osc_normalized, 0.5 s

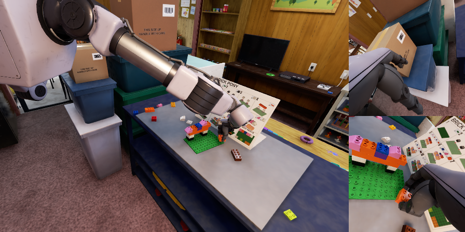R 337 -673 83, 0 0 -100, 98 20 0, 25, tips 15 25 124, 22 66 125, 5 66 125, -12 42 56, -28 40 51. L 470 275 352, 0 0 -100, -100 0 0, 96, tips 15 12 123, 26 -105 124, 5 -106 125, -16 -106 122, -40 -102 103. Base. Camera -405 -526 642, 84 13 -53, 18 -98 5

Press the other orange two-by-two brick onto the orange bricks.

[0.432, 0.177, 0.250, 0.006, -0.004, 0.439, 0.78, 0.000, 0.000, 0.000, 0.000, 0.000, 0.000, 0.000, 0.000, 0.000, 0.000, 0.000, 0.000, 0.000, 0.000, 0.000, 0.000, 0.000, 0.000, 0.000, 0.000, 0.000, -1.00, 0.000, 0.000, 0.000, 0.000, 0.000, 0.000, 0.000, 0.000, 0.000, 0.000, 0.000, 0.000, 0.000, 0.000, 0.000, 0.000, 0.000, 0.000]
